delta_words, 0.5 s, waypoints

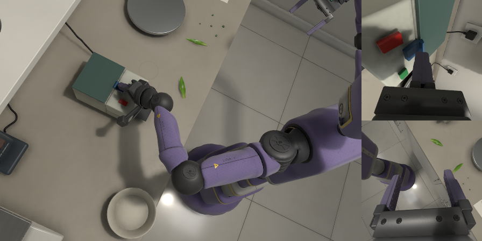R 477 660 498, -60 67 -43, -64 -9 76, 68. L -10 895 353, -62 62 48, -48 -78 39, 0. Camera 1032, 18 95 27, 98 -19 0

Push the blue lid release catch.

R right 0 L right 2 up 1 near 1
